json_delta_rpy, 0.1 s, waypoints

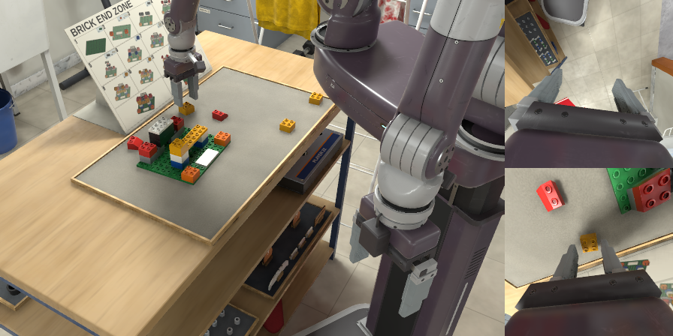R 236 -610 52, 0 1 -100, 96 28 1, 43. L 317 265 259, 0 0 -100, 0 100 0, 94. Base. Camera 713 592 832, -39 -68 -62, -87 49 1

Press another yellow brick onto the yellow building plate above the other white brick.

{"right": {"position": {"x": 0.0, "y": 1.0, "z": -8.0}, "rotation": {"roll": -0.1, "pitch": 0.0, "yaw": 0.0}}, "left": {"position": {"x": -0.1, "y": 0.0, "z": 0.0}}}
